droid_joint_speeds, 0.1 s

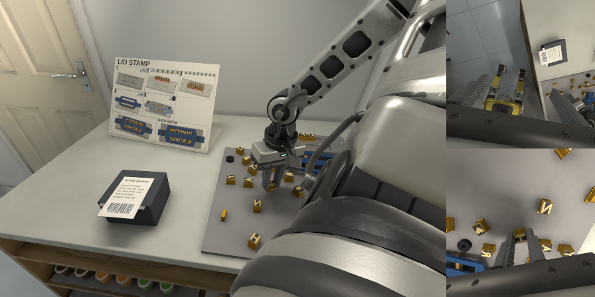R joints 9 138 -53 133 -65 35 40, 202 -442 911, 0 0 -100, 61 79 0, 21. L joints 150 -12 -130 44 -16 106 -135, 402 -42 1276, 0 0 -100, 0 -100 0, 110. Torso joints 388. Base. Head -55 35. Camera 91 -72 1278, 47 -67 -58, -82 -58 0

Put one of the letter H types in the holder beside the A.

[0.51, -0.04, -0.24, -0.28, 0.14, 0.47, -0.78, 0.89, -0.01, 0.00, 0.00, 0.01, 0.00, -0.01, 0.00, 0.00, 0.004, 0.000, 0.000, 0.00, 0.00, 0.00]
